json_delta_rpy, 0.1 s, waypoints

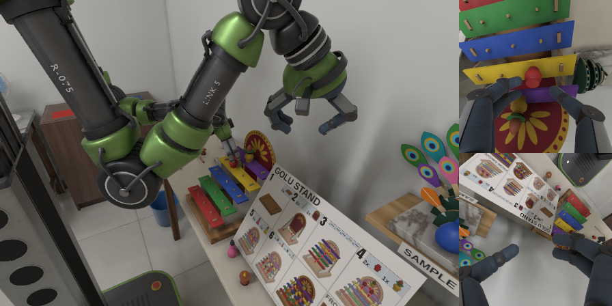R 461 -370 471, 25 23 -94, -67 74 0, 46, tips 0 -32 129, 12 31 130, -12 31 130. L 514 -2 213, 33 -9 -94, 26 97 0, 43, tips 0 31 145, 12 -30 147, -12 -30 146. Base. Camera 144 -664 666, 41 76 -51, 88 -48 -1

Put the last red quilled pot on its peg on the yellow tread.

{"right": {"position": {"x": 0.0, "y": -0.1, "z": 0.0}, "rotation": {"roll": -0.1, "pitch": 0.0, "yaw": 0.1}, "thumb": {"thumb_x": 0.0, "thumb_y": 0.0, "thumb_z": 0.1}, "index": {"index_x": 0.0, "index_y": 0.1, "index_z": -0.1}, "middle": {"middle_x": 0.0, "middle_y": 0.3, "middle_z": 0.1}}, "left": {"position": {"x": -9.2, "y": 85.1, "z": 26.1}, "rotation": {"roll": -0.2, "pitch": 0.0, "yaw": 0.0}, "grip": 0.35, "thumb": {"thumb_x": 0.0, "thumb_y": 0.5, "thumb_z": 0.0}, "index": {"index_x": 0.0, "index_y": -0.5, "index_z": 0.0}, "middle": {"middle_x": 0.0, "middle_y": -0.7, "middle_z": 0.0}}, "base": {"forward": 0.0, "left": 0.1, "turn_left": 0.0}}
